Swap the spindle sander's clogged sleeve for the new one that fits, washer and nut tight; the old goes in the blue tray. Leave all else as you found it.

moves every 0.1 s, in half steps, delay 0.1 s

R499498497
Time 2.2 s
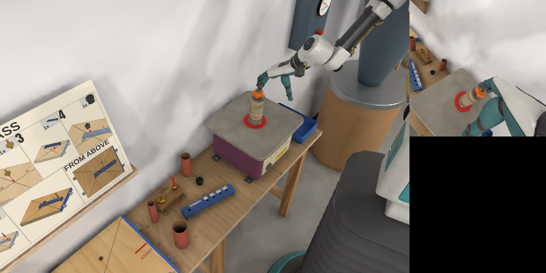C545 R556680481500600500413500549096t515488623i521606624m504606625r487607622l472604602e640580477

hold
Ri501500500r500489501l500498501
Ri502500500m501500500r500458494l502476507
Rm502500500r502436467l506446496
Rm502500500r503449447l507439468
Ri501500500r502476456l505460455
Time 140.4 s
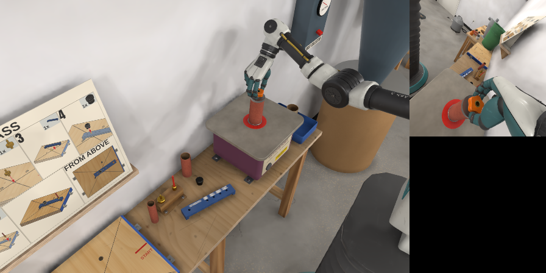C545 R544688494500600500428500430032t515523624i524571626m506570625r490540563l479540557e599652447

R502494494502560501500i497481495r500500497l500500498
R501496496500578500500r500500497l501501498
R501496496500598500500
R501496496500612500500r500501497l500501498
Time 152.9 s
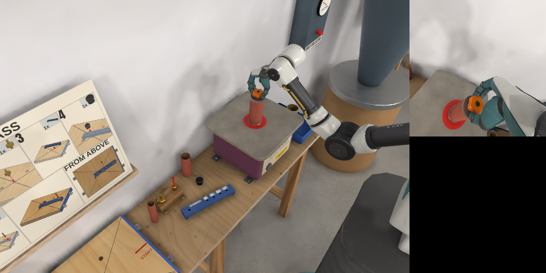C545 R544689494499600500450500587033t514522624i525569625m507571625r490541557l478541551e600684422

R499496494499622497500
R499496494499620497500
R499496494499612497500
R499494494501602498500
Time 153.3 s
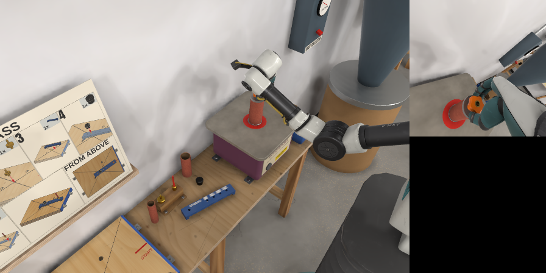C545 R544689494499600500530501596033t515522624i524570626m506570625r490542556l478542551e588675418

R499494494501586498500t506533488r500501499
R501494496498554499500
hold
hold
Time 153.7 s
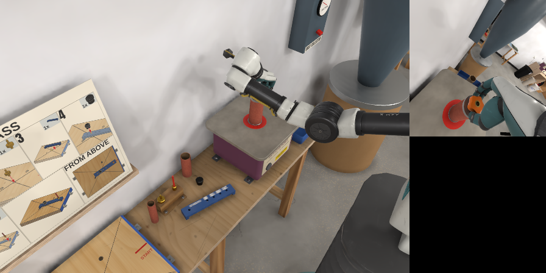C545 R544689494500600501577500564033t515523624i524570626m506570625r490543556l478542551e581660422

hold
Rt504524493i498486496m499488496
R499494497500498500500t501507499i499496499m500497499
R499494497500496500500t500499500i500501500m500501500
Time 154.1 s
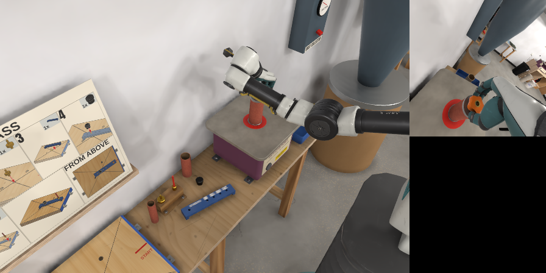C545 R544689493500600500578500563033t516522624i524570626m506570625r490543556l478542551e580659423

R501496496500488500500t500497500i500503500m501503500
R501496496500460500500t500495500i500506500m500505500r500500501
R501496496500430500500t500493499i500508499m500509499r500499502l500499504
R501498496500406500500t500495500i500505500m500506500r500498506l500499503
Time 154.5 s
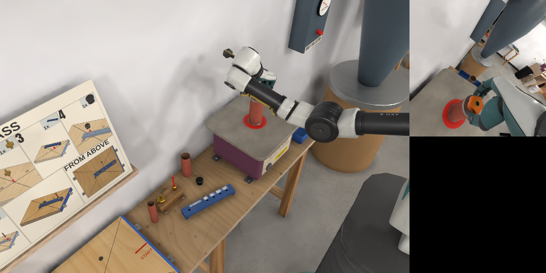C545 R544689494500600500570500571040t516519625i524574626m506574625r490543556l478542551e581663422

R502498497500394500500t500498500i500502500m500501500r500499504l501498506
R502498497501384498500t500501500i500499500r500499506l501499504
R502496497503380499500r500499505l500500503
R501496498502378501500l500500502
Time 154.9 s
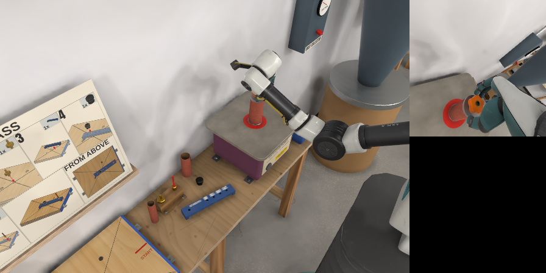C545 R544689493500600499509501600049t515515624i524579626m506578625r490541561l479539557e590678418

R501496498502378501500
R499496497500378500500r500500501
R501496496500378500500l500500501
R501496496500380500500
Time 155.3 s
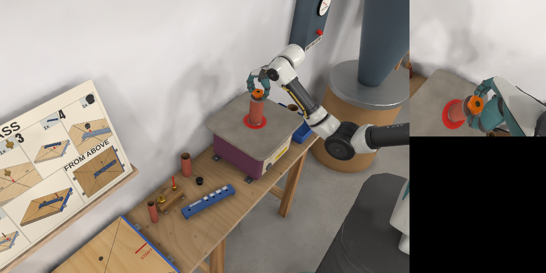C545 R544689494500600500433500574047t515515624i524578626m506578625r490540565l479539559e603684425

R501496496500380500500
R499496497497380501500
R501494498497384501500
R501494498497394501500
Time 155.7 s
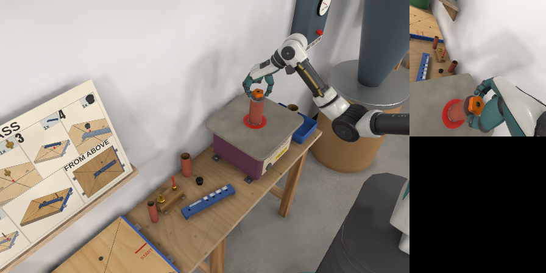C545 R544689493501600501400501502047t515516624i524578626m506578625r490540566l478539559e610676439

R501494496499416502500
R501494496500436500500
R502496497500448500500
R502496497500450500500
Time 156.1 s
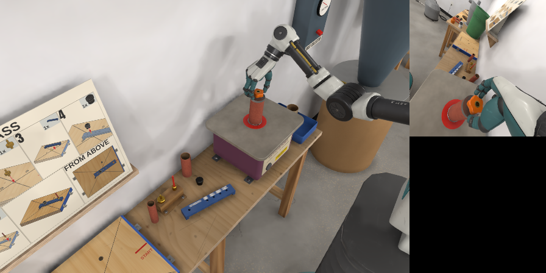C545 R544689494500600500416500445047t515516624i524578626m506578625r490540566l478539559e604661445

R501496496500458500500
R502494494501476498500
hold
hold
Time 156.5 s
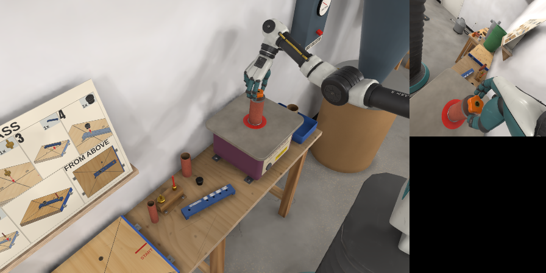C545 R543689494500600500434500425047t515516624i524578626m506578625r490540566l478539559e597647447

R502496497500500500500
hold
R501496496
Rt500504500i500495500m500495500
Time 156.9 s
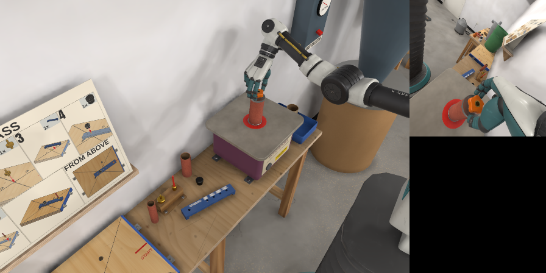C545 R544689494500600500435500424047t515516624i524578626m506578625r490540566l478539559e597646447

Rt500512500i500487500m500488500
R502496494500502500500m500488500
Rt500504500
R503496495500504500500t501510498i499496498m500498498r500500499l501500499
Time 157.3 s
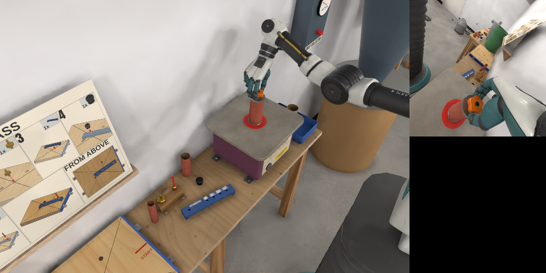C545 R543689494500600500434500425035t515520625i524570626m506570626r490540566l478539559e597647447

R502498497500504500500t502523494i498491497m500493496r500500497l501500497
R502498497500508500500t503534489i498486495m500488494
R501496496502524501500t504531490r500500497
R502496494502542501500t504532489i498482495m499484494r500500497l500500498
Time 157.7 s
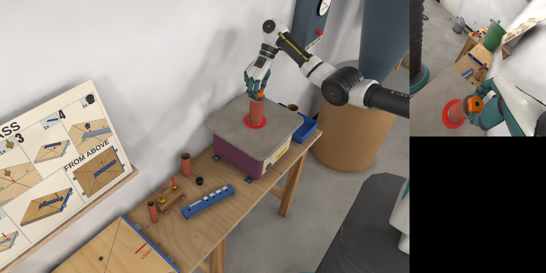C545 R544689494500600500432500427033t515522624i524570626m506570625r490540563l479540557e598649447

R502496494500554500500l500500498
R502496494499560502500r500500497l500501498
R501496496500578500500t505532489r500500497l500501498
R502496494500596500500
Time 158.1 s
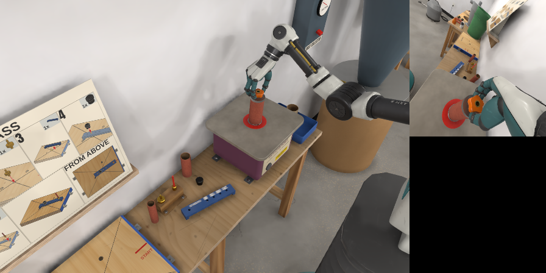C545 R544689494500600500412500453032t514522624i525570625m506570625r491540560l479540555e605663445

R502496494500610500500r500501498l500501498
R499496494499616502500
R499496494500616500500
R499496494500618500500t506532489i497482495r499501499l500501498
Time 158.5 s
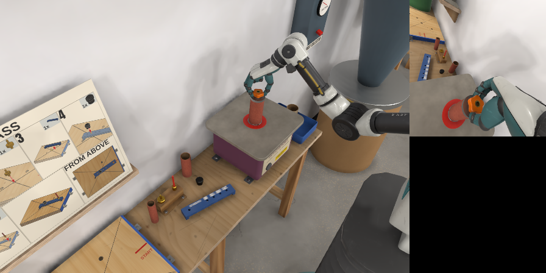C545 R544689494500600500402500520032t514522624i524570625m506570625r491541558l478541552e611679437

R499496494500618500500
R499496494501620498500
R499496494501618498500t506532489r500501499
R499496494501618498500
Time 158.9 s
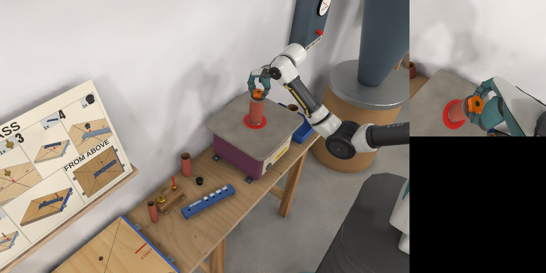C545 R544689494499600499446500584032t515523624i524570626m506570625r490542557l478542551e601684423

R498496496501616498500
R498496496499618497500
R498496496499612497500
R498496496499608497500
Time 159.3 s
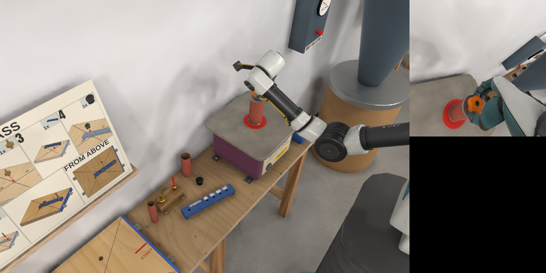C545 R544689494499600500522501597033t515522624i524570626m505570625r490542556l478542551e589676418

R499496497499584497500
R499494497499546497500
hold
hold
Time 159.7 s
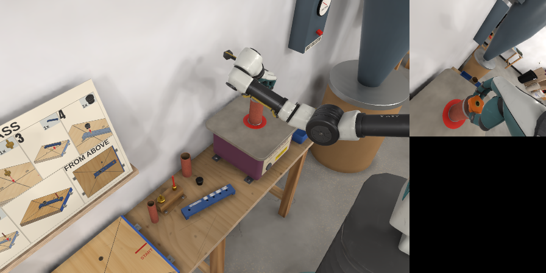C545 R544689494500600500571500571032t514522624i524570626m506570625r490542556l478542551e582663421

hold
R501496496t504517496i499490498m500492497
R501496496500498500500t499500500i499500500m500499500
R501496496500496500500t500498500i500502500m500502500
R501496496500488500500t500496500i500504500m500504500
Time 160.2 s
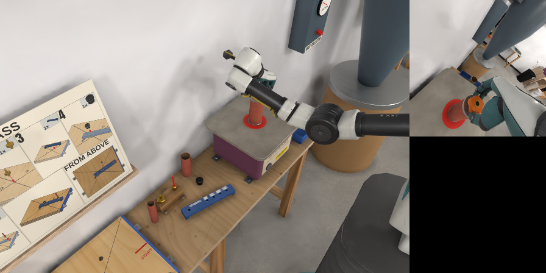C545 R544689494500600500571500571034t514522624i524571626m506571625r490542556l478542551e581663422

R501496496500458500500t501493500i500507500m500508500r500499502l500499501
R501496496500424500500t501494500m500507500r500497503l501497503
R502498497500402500500t501497500i500503500m500503500r500499506l500498504
R502496497502392501500t501500500r500499504l501498506
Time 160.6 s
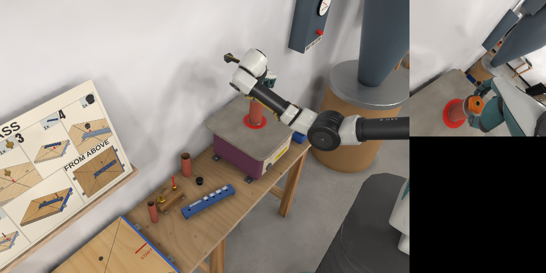C545 R543689493500600499550501587048t514515624i524577626m506578625r490541558l478541552e585670419

R501496498503390499500t501501500m501499500r500500503
R501496498503388499500r500500502l501500504
R501498498501388498500t500501500r500500502l500500502
R501496496500390500500r500500502l500500502
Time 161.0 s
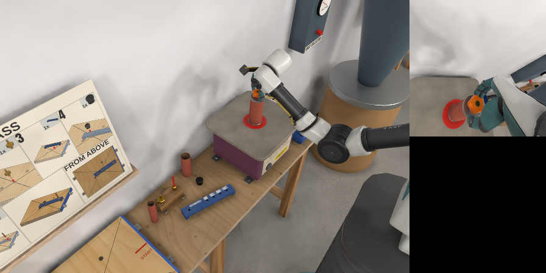C545 R544689494500600500478500598048t515515624i524578626m506578625r490540562l479539558e595681419

R501496496500422500500r500500502
Rr500500502
R499496494499492502500
hold
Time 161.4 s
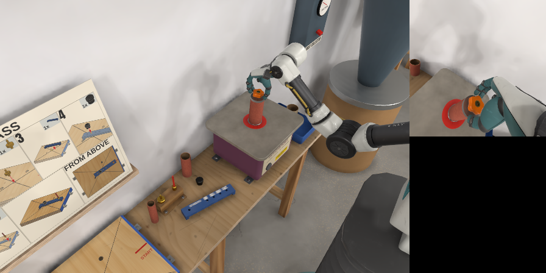C545 R544689494500600501431500572047t515516624i524578626m507578625r490540565l479539559e603684425

R499496497500500500500
hold
hold
Rt500509500i500489500m500490500
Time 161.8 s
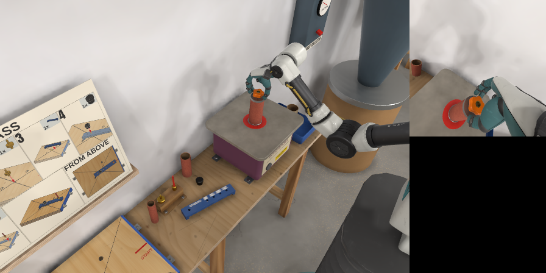C545 R544689493500600500431500572047t515516624i524578626m507578625r490540566l479539560e604684426

R502496497500502500500t500512500i500487500m500488500
R501496496500504500500t500511500i500486499m500488500
Rt500503499i499495498m499497498
R501498496500504500500t502516496i498490497m499491496r500501498l500500498
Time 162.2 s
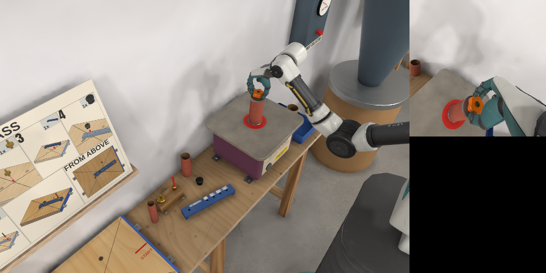C545 R544689494500600500432500573035t515521625i525570627m507572627r490540566l479539560e603684426

R503498495500510500500t503529491i497485496m499486494r500500497l501500497
R503496495500542500500t504533489i497483495m500484494
R502496497500576500500i497481495m500483494r500500497l501501497
R502496497500596500500t506532489i497481494r500500497
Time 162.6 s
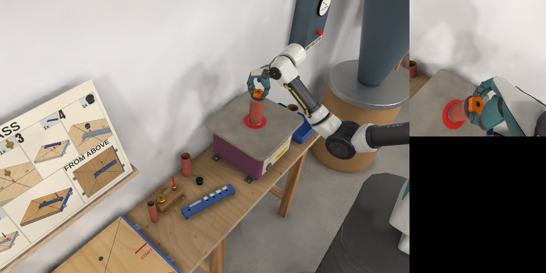C545 R544689493500600500440500580033t513523624i525570626m506571625r490540563l479539557e602684424

R502496497501598498500t509531489l500500498
R502496497501582498500t513531489m498482493r500500497l500500498
R502494497501562498500
R502494497500536500500t516531489r500501497l500501498
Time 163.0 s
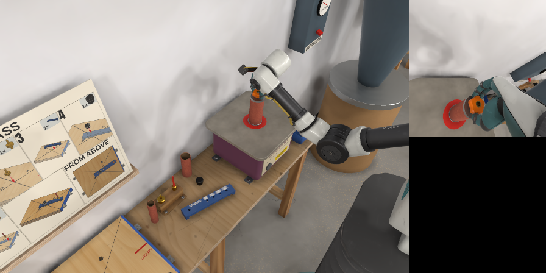C545 R543689493500600500496500600031t506524623i526568625m507571625r490540560l479540554e592680418

Rt518531489l500501498
hold
Rt519532489i495482494r499501499l500501499
hold
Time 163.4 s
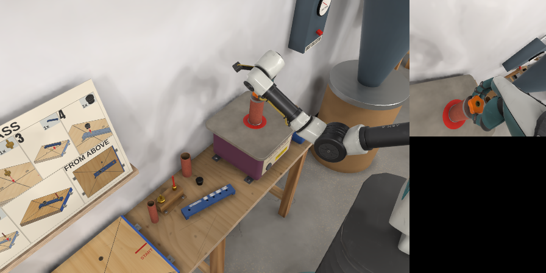C545 R544689494500600500510500599030t507524623i526568625m506571625r490541557l478541552e590678417

Rt511517497i497491498m500491498
Rt499500500i501500500m500499500r501499500l500499500
Rt500498500i500502500m500502500
Rt500496500i500504500m500504500
R501496496t503490500i500511500m500510500r500499502l500500502
Rt507477500i499523499m500522499r499500504l500500502
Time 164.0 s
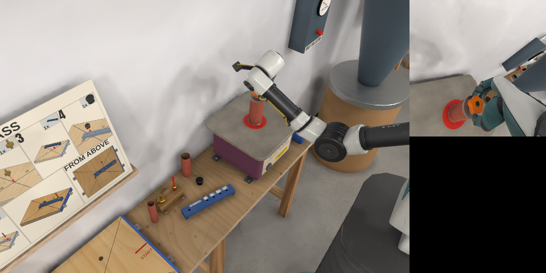C545 R544689494500600500511500599036t506521623i527571626m506573626r491541557l478540552e590678417

Rt507471500i498530499m500529500r499499504l501499505
Rt506476499i497525498m500524499r499501505l501499503
Rl500500502
Rt502495499i499504499r500501503l500500502
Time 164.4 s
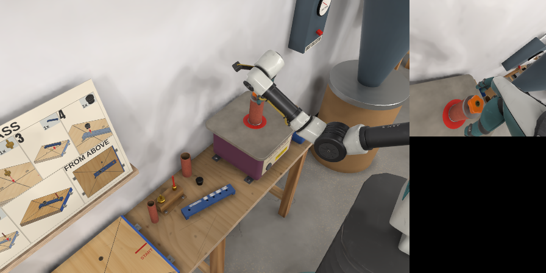C545 R544689493500600500512500599094t513493624i525602625m506602626r490540562l479539556e590678417

Rm500501500r500500502
Rr500500502
Rl500500502
Rr500500501
hold
Rl501500501
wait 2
